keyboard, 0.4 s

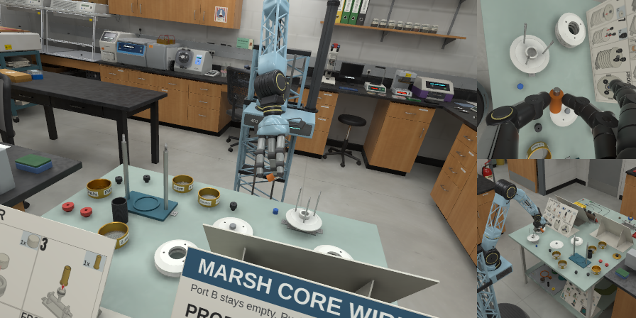R 171 415 828, 17 88 -44, -38 -35 -85, 16, tips 0 -21 175, 30 94 176, 0 18 177, -30 95 176. Base. Camera 619, 5 43 90, 99 -11 0

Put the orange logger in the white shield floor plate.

> d19 r6 s1 k3 e2 l9 x14
